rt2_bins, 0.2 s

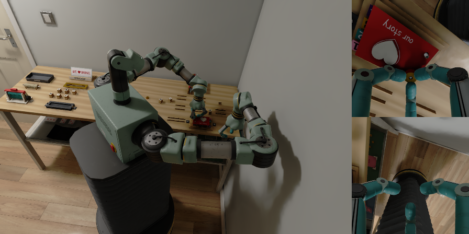R 470 -255 165, 0 0 -100, -84 -54 0, 36, tips 0 -26 133, 23 13 133, -22 13 133. L 523 54 35, 0 0 -100, -95 -32 0, 16, tips 0 16 133, 12 -9 132, -15 -7 133. Base. Camera -231 -637 990, 47 55 -69, 79 -61 5

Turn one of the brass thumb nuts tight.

0 128 128 128 128 128 128 191 128 128 128 128 128 128 128 128 128 128 129 128 128 128 101 254 128 128 128 129 128 129 129 128 128 128 128 128
